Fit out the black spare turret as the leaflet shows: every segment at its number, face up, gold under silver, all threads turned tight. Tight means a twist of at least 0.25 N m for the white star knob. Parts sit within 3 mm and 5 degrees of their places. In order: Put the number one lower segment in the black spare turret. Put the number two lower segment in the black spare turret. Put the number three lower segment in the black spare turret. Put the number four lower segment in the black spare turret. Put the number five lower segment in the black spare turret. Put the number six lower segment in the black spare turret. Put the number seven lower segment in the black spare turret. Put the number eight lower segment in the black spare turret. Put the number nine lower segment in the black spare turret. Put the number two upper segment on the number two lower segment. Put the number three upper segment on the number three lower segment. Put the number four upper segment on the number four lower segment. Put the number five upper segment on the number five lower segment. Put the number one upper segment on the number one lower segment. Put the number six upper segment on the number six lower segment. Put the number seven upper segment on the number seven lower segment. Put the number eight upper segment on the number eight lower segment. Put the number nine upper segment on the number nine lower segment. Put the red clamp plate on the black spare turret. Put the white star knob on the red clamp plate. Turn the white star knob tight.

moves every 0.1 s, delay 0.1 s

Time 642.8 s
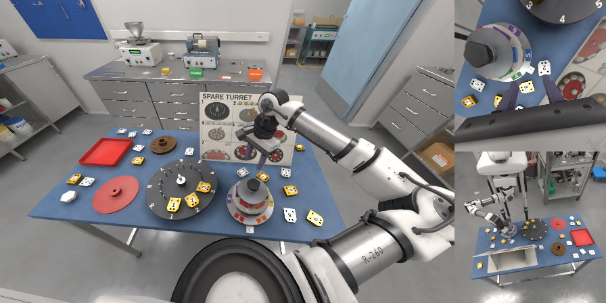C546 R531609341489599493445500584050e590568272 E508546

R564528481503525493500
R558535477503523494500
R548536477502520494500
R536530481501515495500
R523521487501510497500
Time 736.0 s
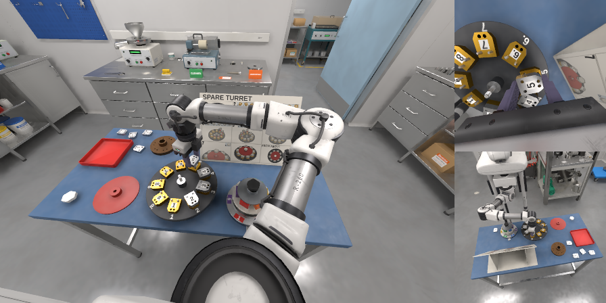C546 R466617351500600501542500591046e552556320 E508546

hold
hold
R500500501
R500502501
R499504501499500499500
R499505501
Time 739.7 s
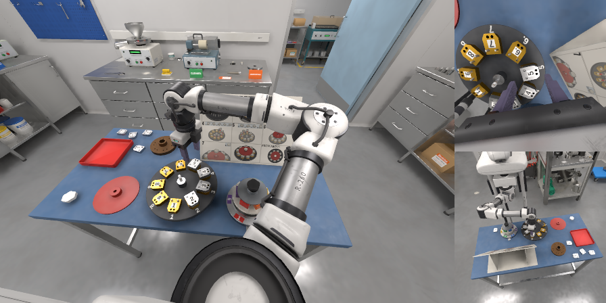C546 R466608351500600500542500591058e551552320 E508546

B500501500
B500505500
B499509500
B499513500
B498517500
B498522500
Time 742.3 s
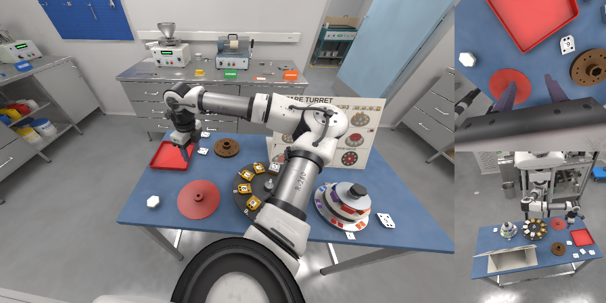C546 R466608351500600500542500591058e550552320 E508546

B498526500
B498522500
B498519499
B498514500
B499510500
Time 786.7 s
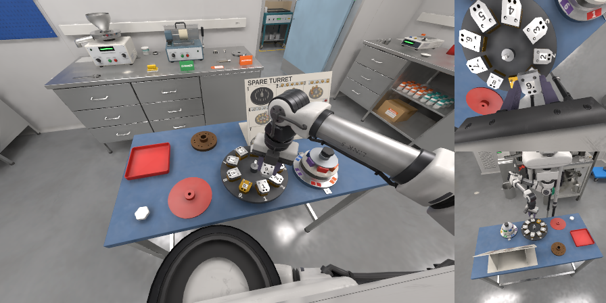C549 R527607320501600500591499459038e583544249 E491549

R466526493500506501500
R479516496500504501500
R490507499
hold
hold
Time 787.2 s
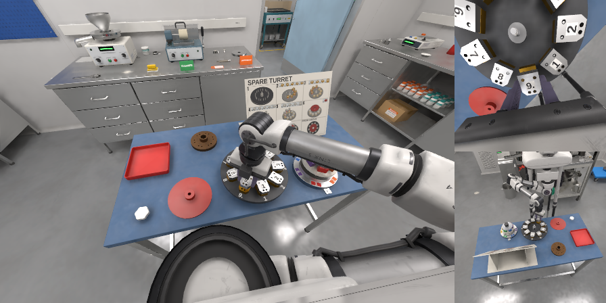C549 R517615318500600500588500453038e582544256 E491549

hold
R500501500
R499503500
R499505500
R499505500501500500500
R499505500
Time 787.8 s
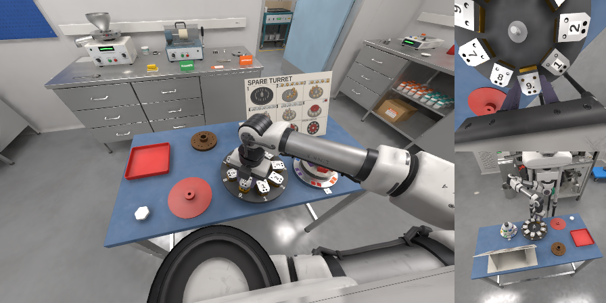C549 R516617318500600500589500453038e583545257 E491549

R500505500
R500505500
R500505500
R500506500
R500506500
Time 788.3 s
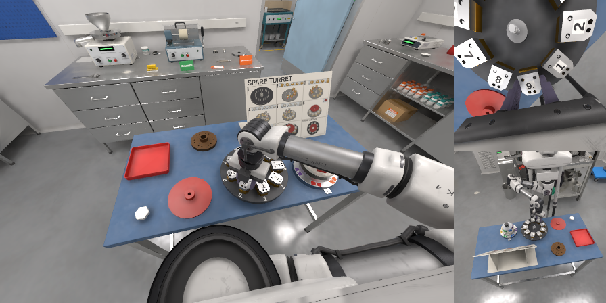C549 R516620318500600501588500453038e583546258 E491549

R500505500
R500504500
hold
R500500500
hold
hold
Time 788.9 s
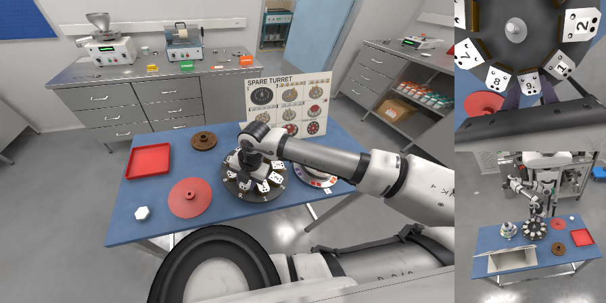C549 R516621318500600501588500453038e583546258 E491549

hold
hold
hold
R500500500500500500512
hold
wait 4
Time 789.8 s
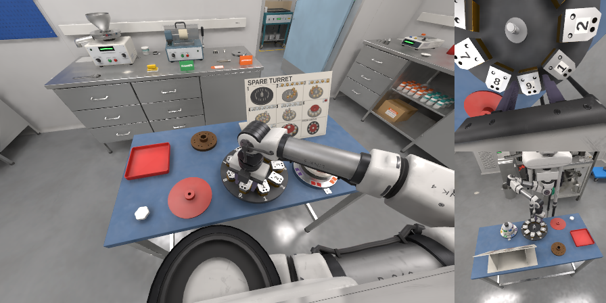C549 R516621318500600501588500453050e583546258 E491549

R500498500
R500492500
R499485500e498497499
R494478501500499500500e501506505
R486477501500497500500e500507514
R473485502499495500500e495499529
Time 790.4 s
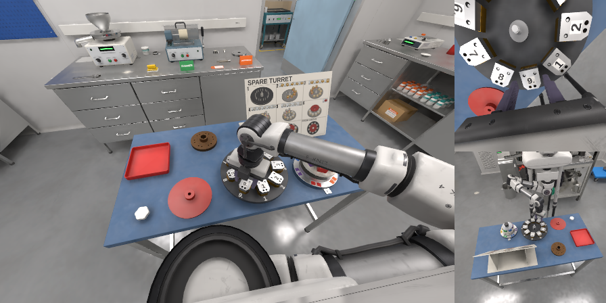C549 R515615319500600501589500454050e583547258 E491549

R459494502499493499500e488491545
R446500501500491500500e483497559
R438504498500490500500e478506570
R435511495500490500500e467505574
R437519493500490501500
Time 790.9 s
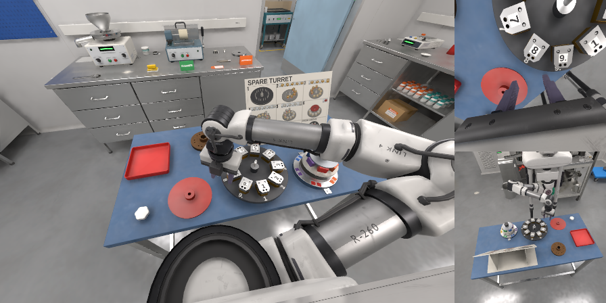C549 R489612319501600500595499468050e571546292 E491549

R445526491500491501500
R455529491500493501500
R469524493500495501500
R482515496500497501500
R493506498
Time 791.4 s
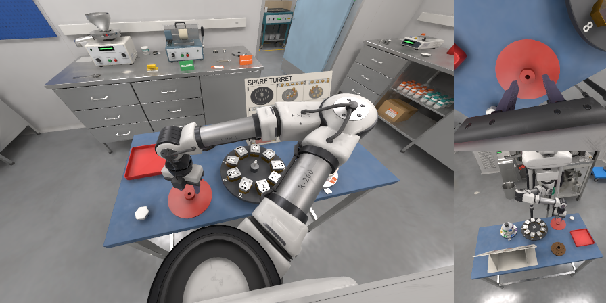C549 R465625314500600500598500481050e553547314 E491549

R498502500
hold
R500500500
R501501500
R502507501
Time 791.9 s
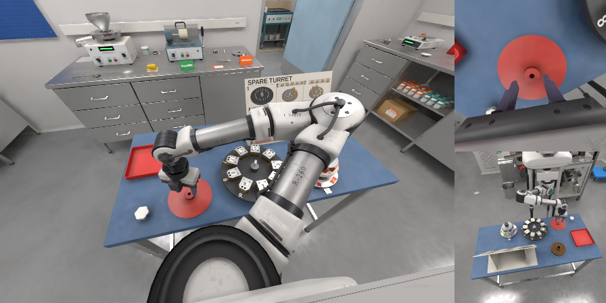C549 R464626314500600500598500481050e553548314 E491549

R503512502499499499500
R503515502
R501515501500500500500
R500512500
R500508500500500500476
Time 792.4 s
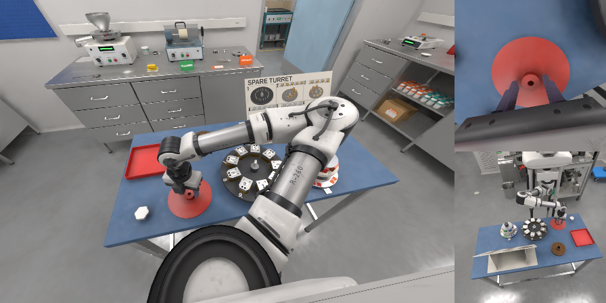C549 R465633315500600500598500482050e553551316 E491549

R500504500500500500500
R500501500
hold
hold
hold
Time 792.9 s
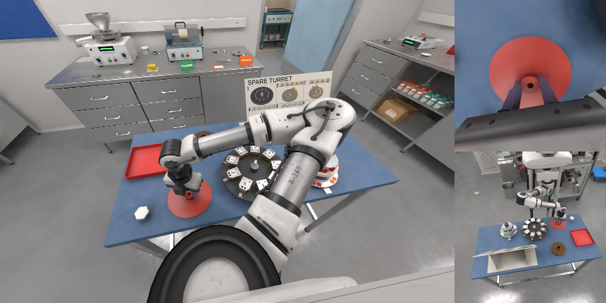C549 R465634315500600500598500482035e553551316 E491549

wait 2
R500496500
R501490500
R506480502
R513472505e517491482
R525462510e528490469
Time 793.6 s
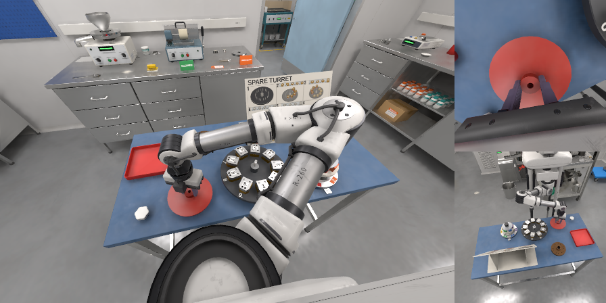C549 R468627316500600500598500482035e556549312 E491549

R537455514e535490457
R549452518e539493447
R556453521501501500500e537498444
R560459522
R561467523
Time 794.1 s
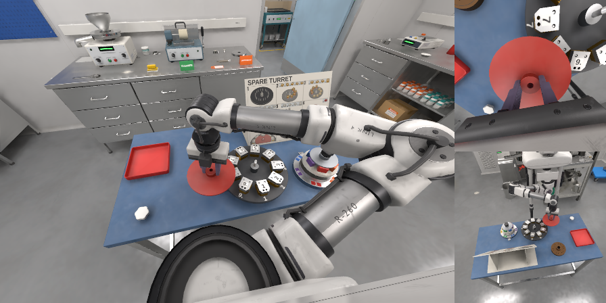C549 R493603325499600500598501481035e575547285 E491549

R561479523
R559491522
R553508520
R544520517
R531521512
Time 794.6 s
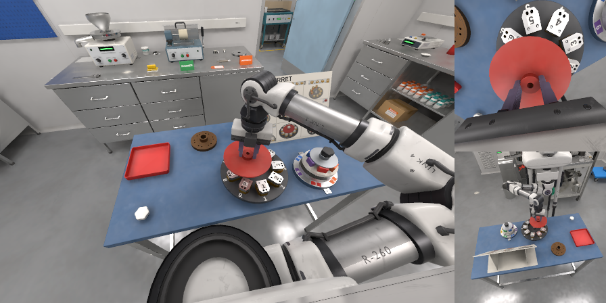C549 R522602336500600500598500481035e583554269 E491549

R519515508
R509508504
hold
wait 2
R500500500
R500502501
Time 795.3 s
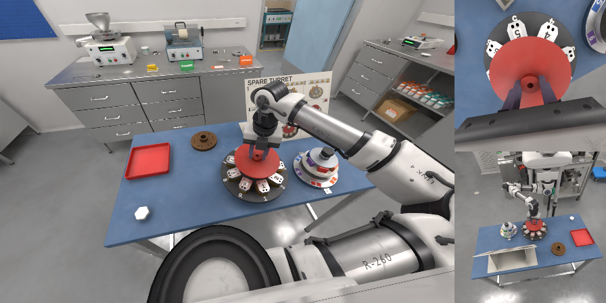C549 R527606338500600500598500481035e584557268 E491549

R500504501
R499505501
R499505500
R500505500
R500505500
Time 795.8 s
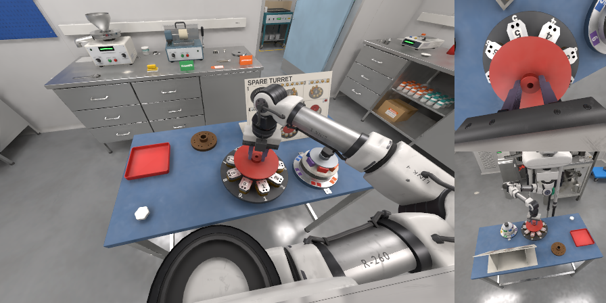C549 R527609338500600500598500481035e584558268 E491549

R500505500
R500504500
R500504499
R500505499
R500505500
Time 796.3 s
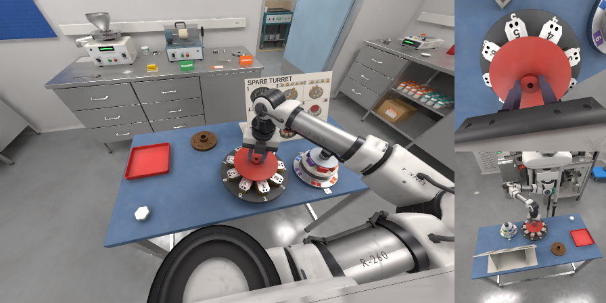C549 R527612338500600500598500481035e585560268 E491549

R500505500
R500505500
R500504500
R500504500
R500505500
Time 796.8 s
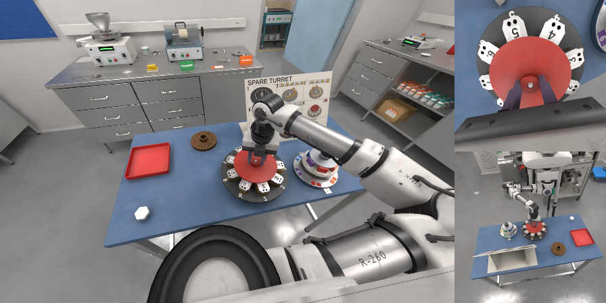C549 R527615339500600500598500481035e585561268 E491549

R500505500
R500504500
hold
R500499500500500500500
hold
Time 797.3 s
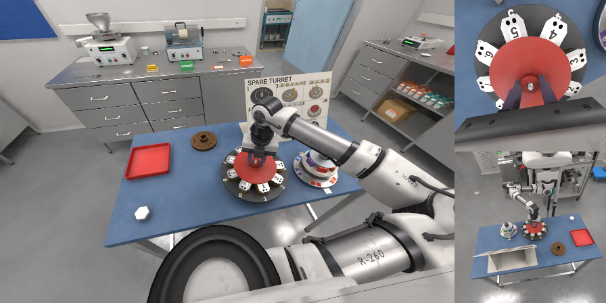C549 R527617339500600500598500481035e585561269 E491549

hold
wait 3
R500500500500500501515
hold
hold
hold
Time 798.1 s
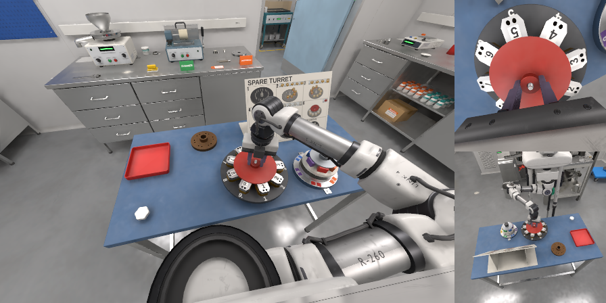C549 R527617339500600500598500481035e585562269 E491549

hold
hold
R500499500
R499493499500499500500
R496484498500498500500
R486474495500493500500
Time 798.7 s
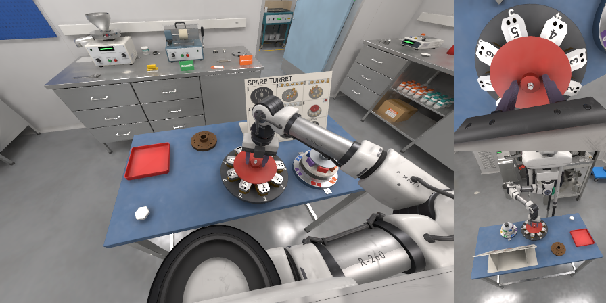C549 R526615338500600500598500482050e585560268 E491549

R475468490500486500504
R461474484500478500500
R449486479500472500500
R440495476500468501500
R437498475499465501500
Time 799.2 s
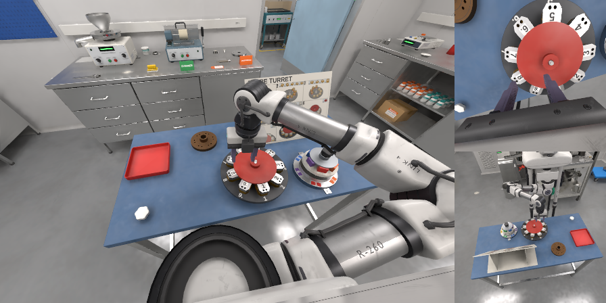C549 R507603331500600500598500518054e580554280 E491549

R436499474499464500500
R435500474500465500500
R435500473500465501500e459497558
R435500474500465501500
R435504474500464501500
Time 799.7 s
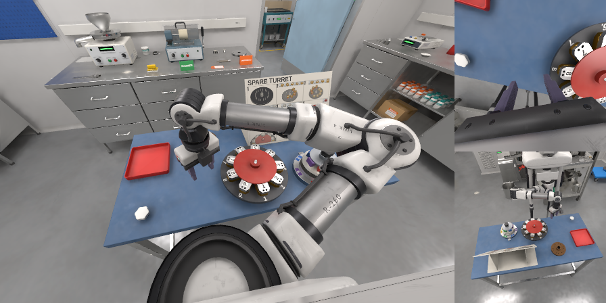C549 R474602317500600500568500574054e561551309 E491549

R435510474500464501500
R435520474500465501500
R436530474500466501500
R442536477500469501500e427517534
R450537480500473501500
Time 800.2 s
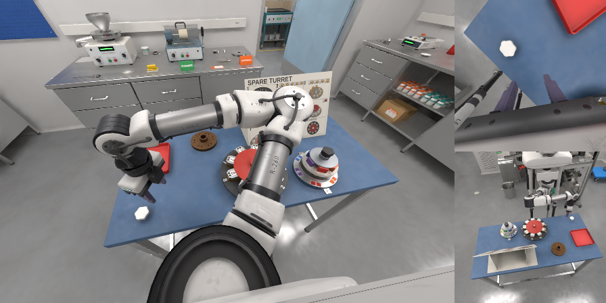C549 R440612303500600500510500599054e523553332 E491549

R464529486500481501500
R478519491500488501500
R489510496
hold
hold
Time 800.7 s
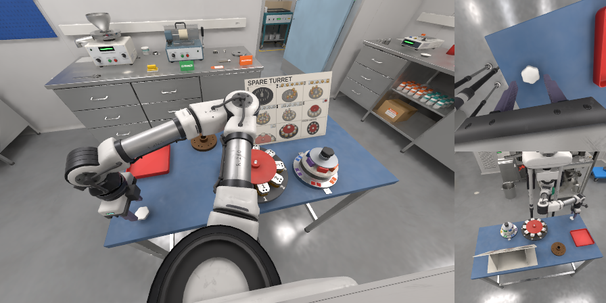C549 R426623297499600500485500599054e509558336 E491549

R500500500500500500500
R500501500
R502508500
R503517500
R502521500
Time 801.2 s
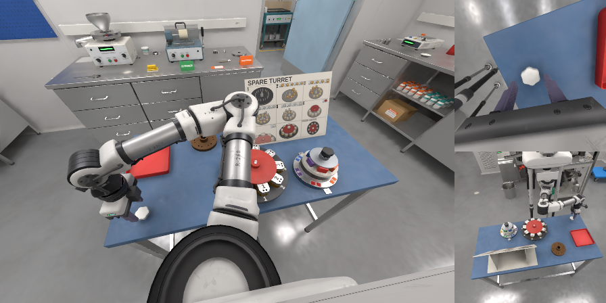C549 R427627297499600500485500599054e509560337 E491549

R501521500
R500517500500500499500
R500512500500500499476
R500507500
hold
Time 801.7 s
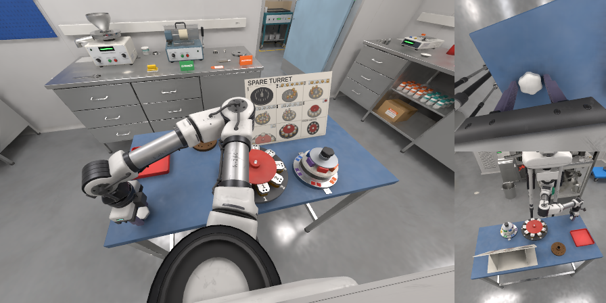C549 R427635297501600500485500599054e508563337 E491549

hold
hold
hold
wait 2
R500496500500500501500
R501491501
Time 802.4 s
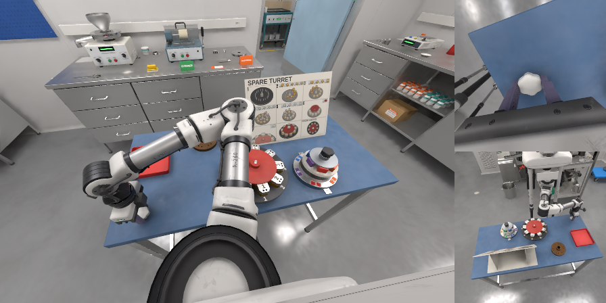C549 R427634297500600500485500599043e508563337 E491549

R505483502500498500500
R512475505500494500500
R524466510500488500500
R536459515500482500500e549490486
R547458519500476500500e561498480
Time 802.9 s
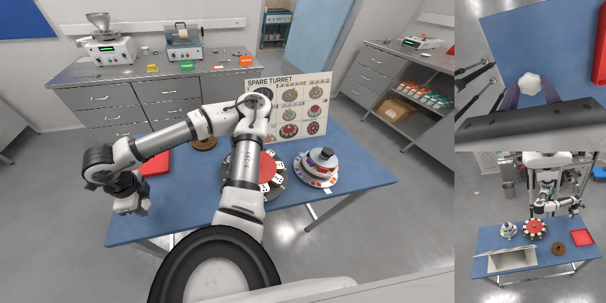C549 R435622300499600500473500596043e517558335 E491549

R556462522500472500500e568505473
R561469524500470499500e568515469
R562477525500469499500e565511461
R561487525500468499500e563502452
R561494525500468499500e558495445
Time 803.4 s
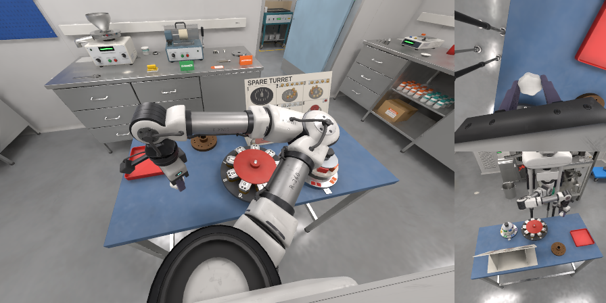C549 R468604314499600500424499565043e558561314 E491549

R562498525500469500500e551497441
R562500525501469500500e543500441
R562500525501469500500e535500443
R561500525500468499500e527499449
R561501525500469499500e519495454
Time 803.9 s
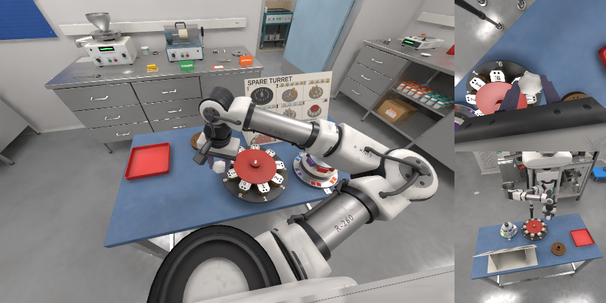C549 R500604327499600499401499513043e579561285 E491549

R559501525501470499500e515500461
R553502522501473500500e511510472
R544504518501478500500e507514482
R530507513500485499500
R518509508500490499500
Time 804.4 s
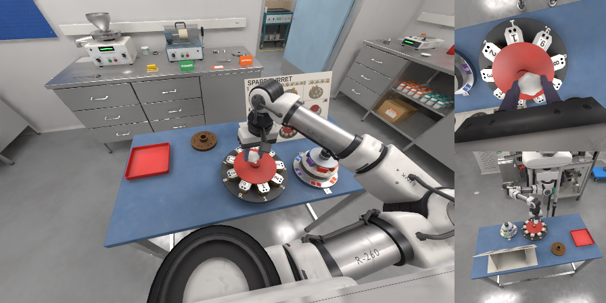C549 R525605337499600499405499470043e585565271 E491549

R508506504
hold
hold
hold
R500502501
R499504501501500500500
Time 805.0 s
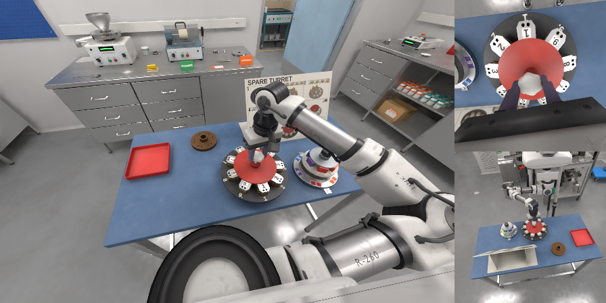C549 R527607338500600499406500466043e585566270 E491549

R498505501
R498505501
R498505501
R499505501
R500506500
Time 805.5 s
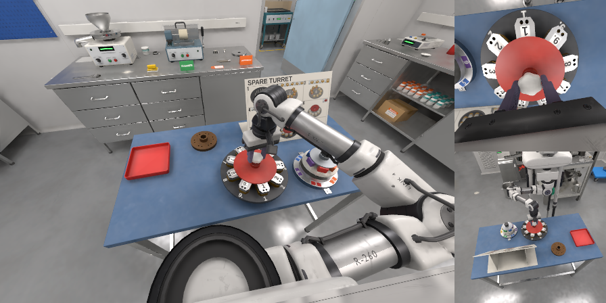C549 R526610339500600500406500466043e585568271 E491549

R500507500
R500500500
hold
hold
hold
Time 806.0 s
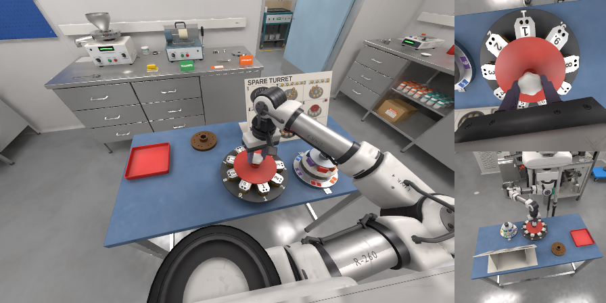C549 R527610338500600500406500466043e585568270 E491549

hold
hold
R499499501500507500500
R499499501500517500500
R499499502500532500500
R499499502500545500500
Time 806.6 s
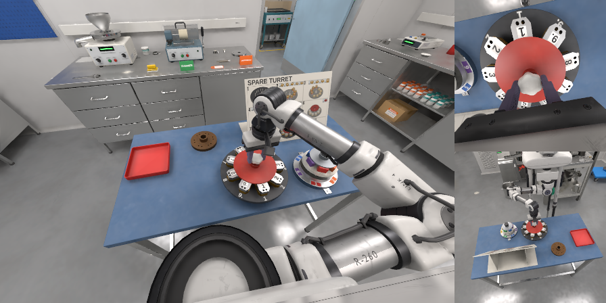C549 R527610339500600500402500483043e585566270 E491549

R499499502500553500500
R499499502500557500500
R499499502500558500500
R499499502500559500500
R499499502500559500500
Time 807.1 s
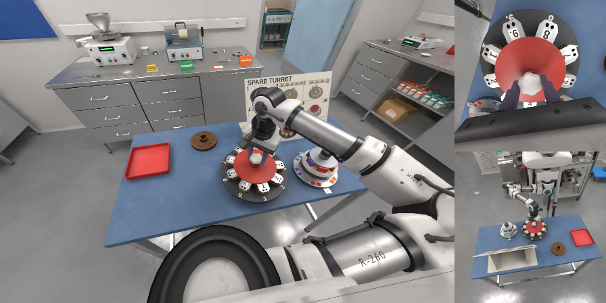C549 R527610339500600500431500572043e584559269 E491549

R499499502500559500500
R499499502500559500500
R499499502500559501500
R499499502500559501500
R499499502500559500500
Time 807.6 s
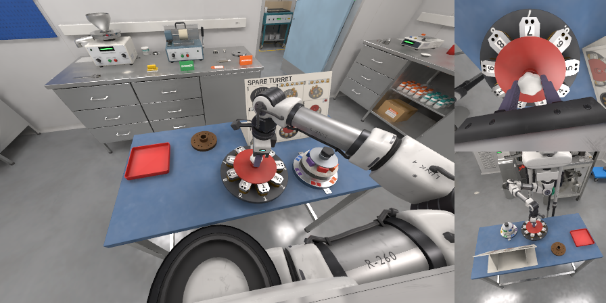C549 R527610338500600500530500595043e582549266 E491549

R499499502500559500500e498494501
R499499502500559500500
R499499502500559501500e500501501
R499499502500559501500e500501501
R499499502500559500500e500501501
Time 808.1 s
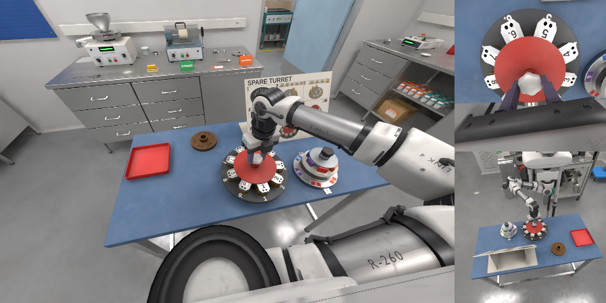C549 R527611338501600500598499520043e582547266 E491549

R499499502500559500500e500502502
R499499502500559500500e499498501
R500499502500559500500e501502501
R500499502500559500500
R500499502500558500500e501502500
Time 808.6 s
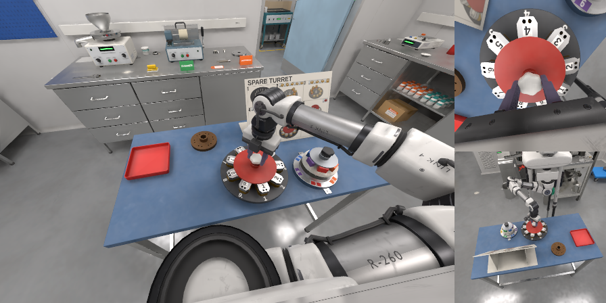C549 R527611338500600500565500424043e582546266 E491549

R499499502500556500500e500502502
R499499502500552500500
R499499502500539500500
R500499501500525500500
R500499501500513500500
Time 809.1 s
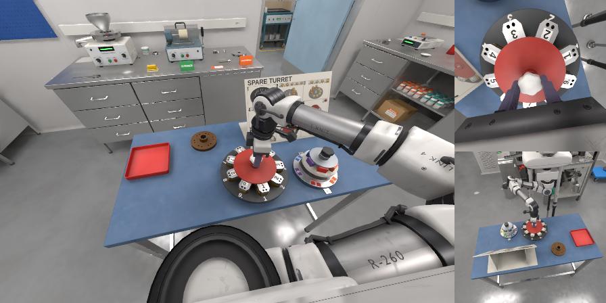C549 R527611339500600500484500401043e581543266 E491549

hold
hold
R499499501500500500512
hold
hold
hold
